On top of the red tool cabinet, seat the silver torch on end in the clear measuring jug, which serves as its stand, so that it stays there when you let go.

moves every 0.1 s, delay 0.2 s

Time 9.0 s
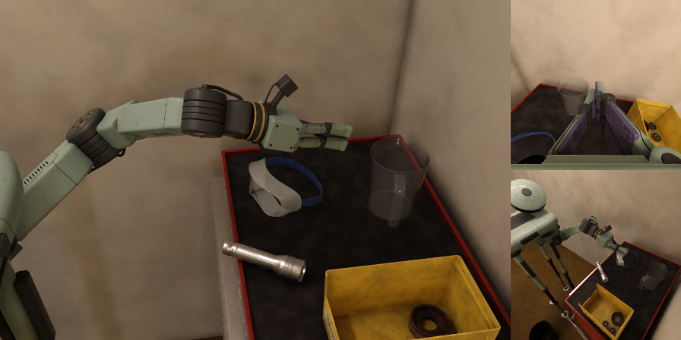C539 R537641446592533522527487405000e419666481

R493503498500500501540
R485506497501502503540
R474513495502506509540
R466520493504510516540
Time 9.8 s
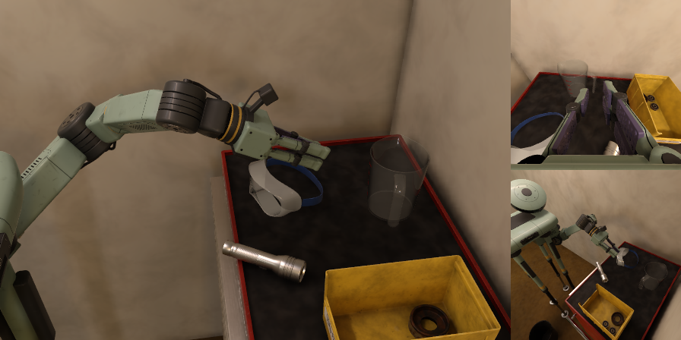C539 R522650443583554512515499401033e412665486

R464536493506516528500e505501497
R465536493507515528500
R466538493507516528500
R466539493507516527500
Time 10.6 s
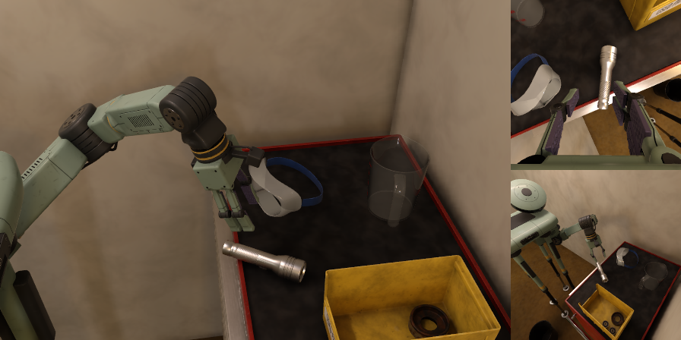C539 R493680437529596502468511406056e413665486

R495510499e499505503
R498503500500500501500
R500500500
hold
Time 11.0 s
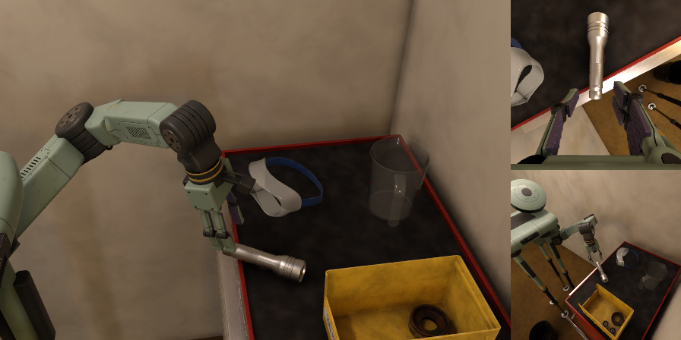C539 R488688436524597502464510407056e412667488

R501501500500500500490
R501507501500501500500
R501516502
R501526503500502500500
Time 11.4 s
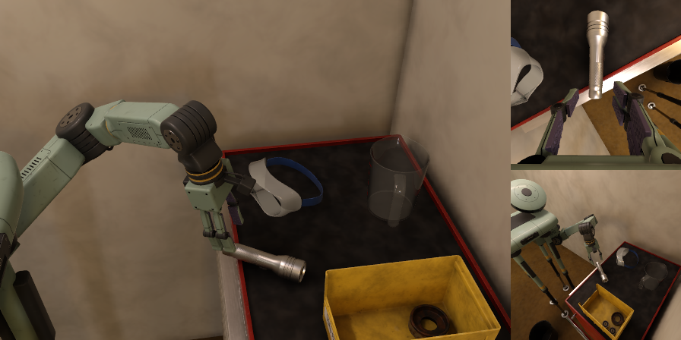C539 R489688436523597502464510407054e412668488

R502530503500502500500
R503526502500502500500
R502516501
R501507500
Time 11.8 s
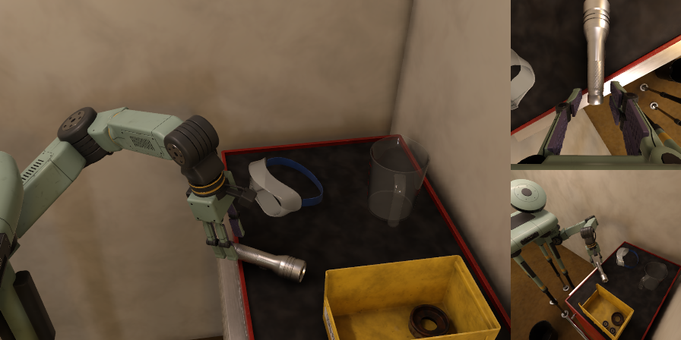C539 R489699437523597501462510408046e411673490

R500502500
hold
hold
R500500500500500500460
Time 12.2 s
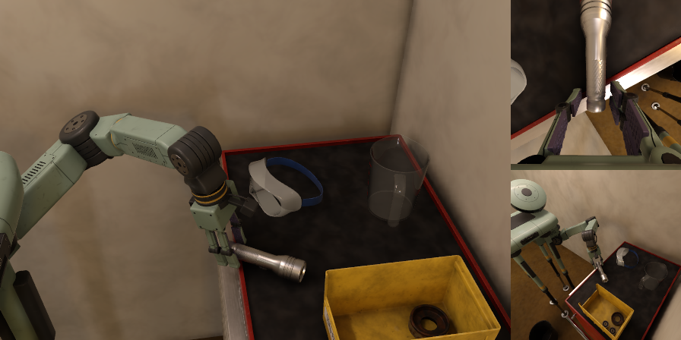C539 R490701437523597501461510408046e411674491

R500500500500500500460
R500500500500500500460
R500500500500500500460
hold
hold
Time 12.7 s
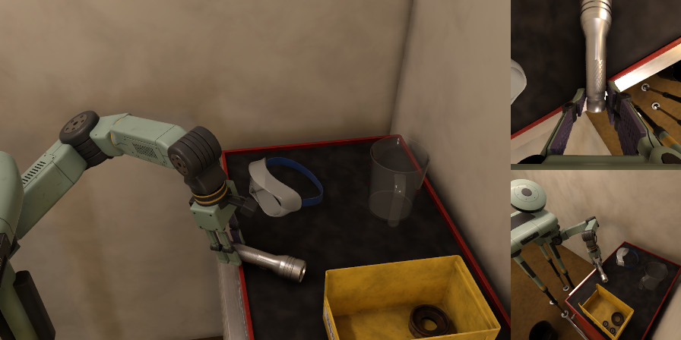C539 R490701437523597501461510408029e411674491

hold
hold
R500499500502502500500
R500497501506505499500
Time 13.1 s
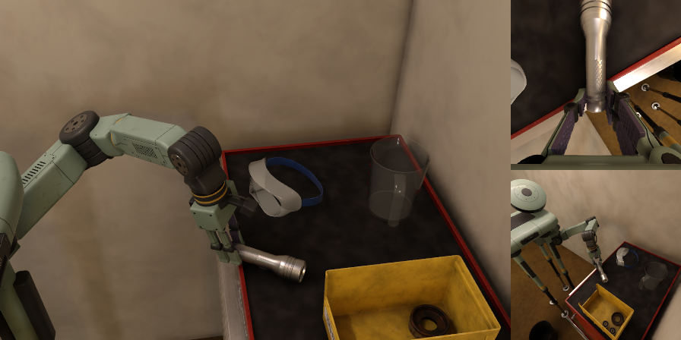C539 R490701437523597501461510408029e411674491

R500493501513512499500
R501488501521520498500
R502483501527526498500e504476486
R502478502532530497500e501473486
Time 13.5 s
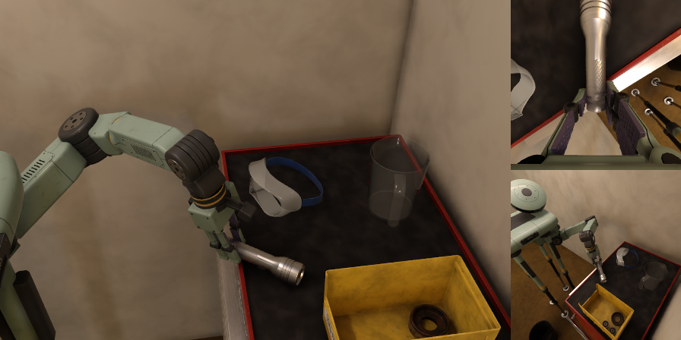C539 R490699437525596514448526419029e412669488

R504475503533532497500
R505473504533532497500
R509468504532531497500
R513460506532531497500e491488498
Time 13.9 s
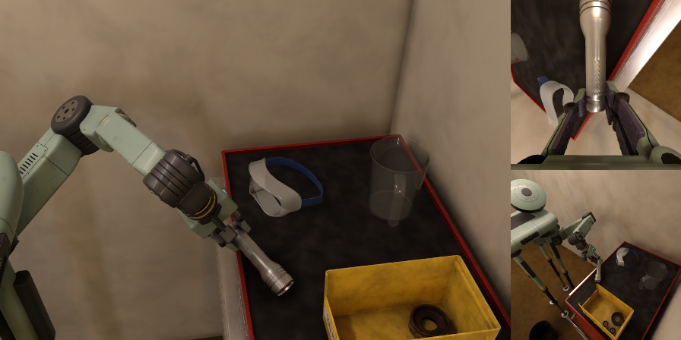C539 R491690439541581541423555468029e411658483

R518453508532531497500e493498504
R522451510531531497500e494507509
R527450512531530496500e495513512
R532449514531530496500e498522515
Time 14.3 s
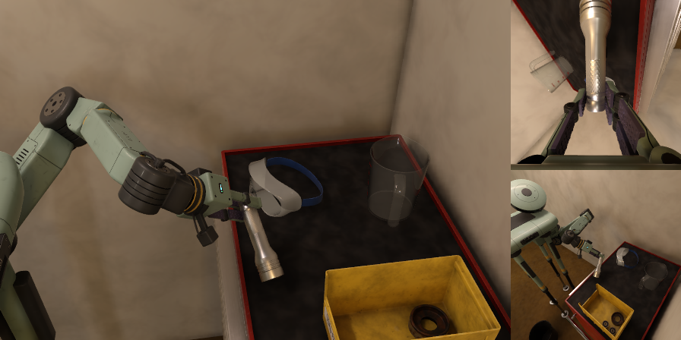C539 R498672442564558550424558529029e408655483

R538450516530528497500e502526514
R541452518528526497500e501521511
R545456519525525497500e498512508
R547459521522522497500e498504504
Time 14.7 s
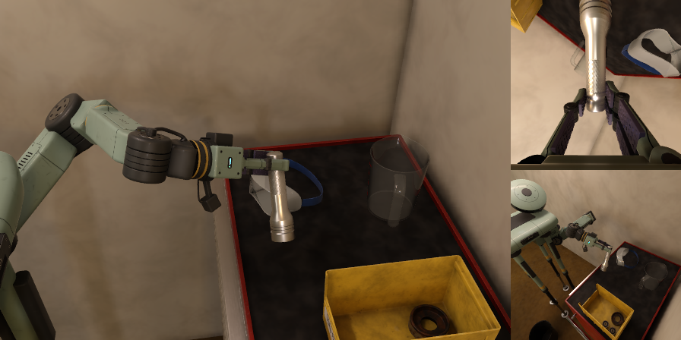C539 R513651448584536540447537577029e408663488

R551463523520520498500e504501498
R555467524518517498500e512501492
R556473525514514498500e519501486
R558479525511511498500e526501479
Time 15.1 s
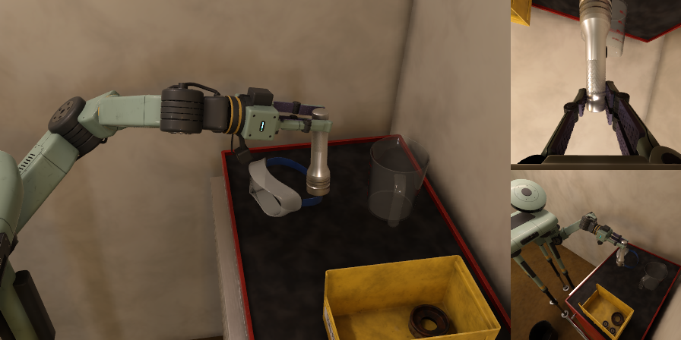C539 R534636458594525524473512595029e410664487

R558486525507508499500e532501472
R556492524504505499500e536501465
R544498519502502499500
R530501513
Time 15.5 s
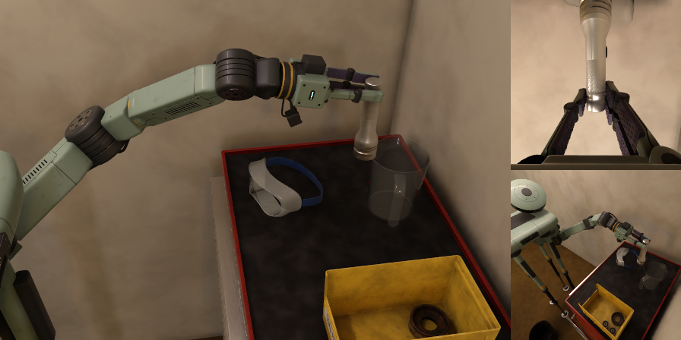C539 R557630469596522515485501599029e423664476

R516501507500500499500
hold
hold
R500499499
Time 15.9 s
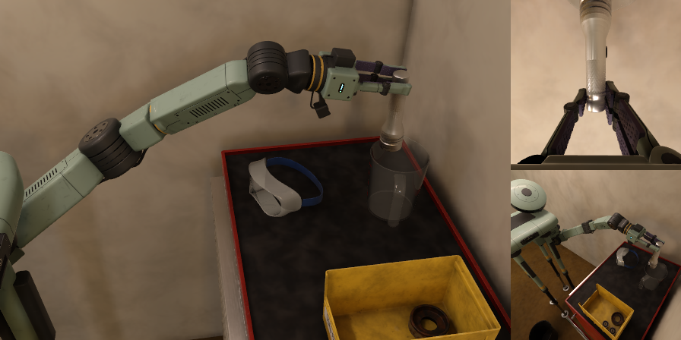C539 R566630473597521514485500599029e429664469

hold
hold
R503506500
R507514501500500501500
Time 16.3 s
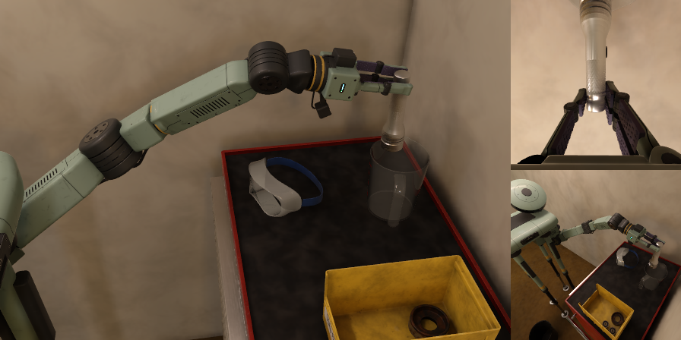C539 R566630472597521514485500599029e429664468

R513527502500500503500
R517535502500500504500
R519541502499500505500
R518541502499500505500
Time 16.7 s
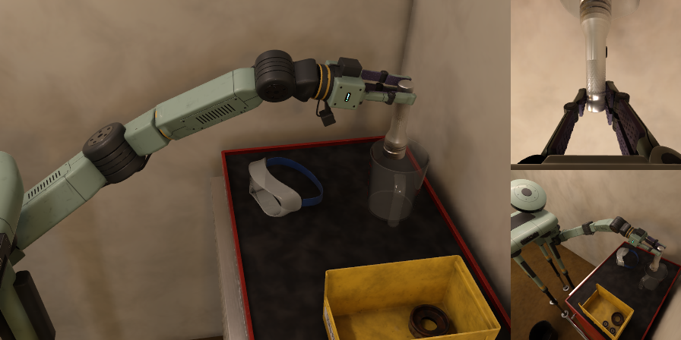C539 R571640473596524514485500599029e432668467

R516542502499500506500
R514541502499500506500
R510539501499500504500
R506535500500500503500
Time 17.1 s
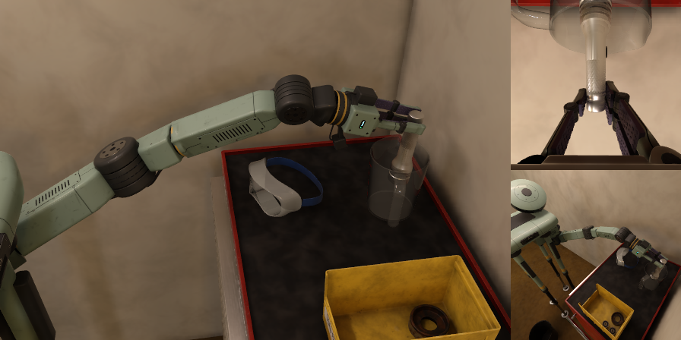C539 R578657474594532514485500599029e437673463

R502528501
R500522500
R499515500
R500509500
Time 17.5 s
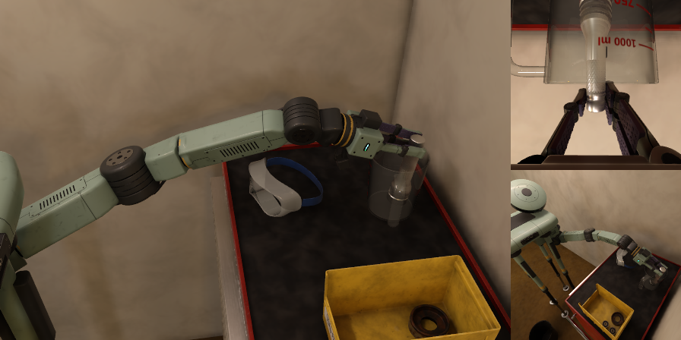C539 R579670474593535514485500599029e437679465

hold
R500502499
hold
hold
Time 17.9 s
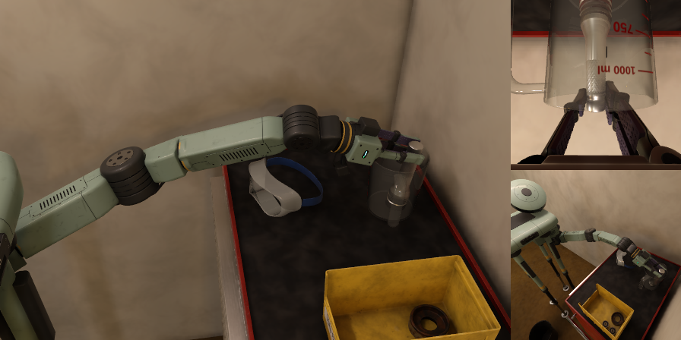C539 R579672474593534514485499599029e437680467

R500500500500500500500
hold
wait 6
R500500500500500500513
hold
